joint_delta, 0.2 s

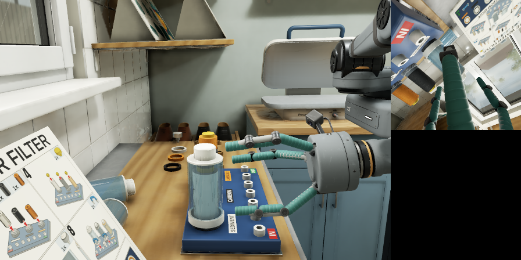R joints -32 -52 65 107 -121 98 -39, 522 405 993, 99 -7 -14, 7 100 0, 119. Torso joints 793. Base. Camera 545 945 1207, 7 -97 -24, -100 -7 -3

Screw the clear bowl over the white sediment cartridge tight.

R493497492506511505495500 B500500500
